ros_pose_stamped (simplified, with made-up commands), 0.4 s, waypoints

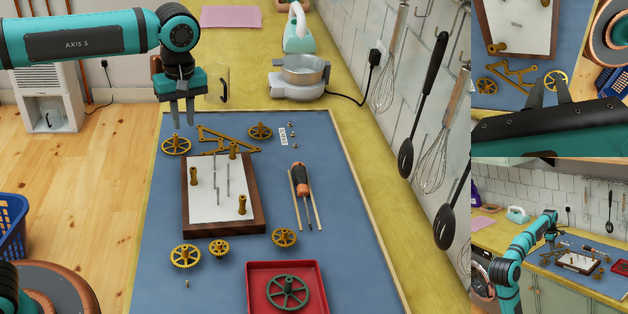R 569 170 127, 0 -1 -100, -93 -36 0, 23. Camera 654 -714 694, 3 79 -61, 100 -4 1
pose: {position: {x: 0.5687, y: 0.1697, z: 0.1265}, orientation: {x: 0.825, y: -0.566, z: 0.003, w: 0.002}}
gripper: {position: 0.0225}

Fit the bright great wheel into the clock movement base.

pose: {position: {x: 0.5402, y: 0.2265, z: 0.0836}, orientation: {x: 0.825, y: -0.565, z: -0.001, w: -0.001}}
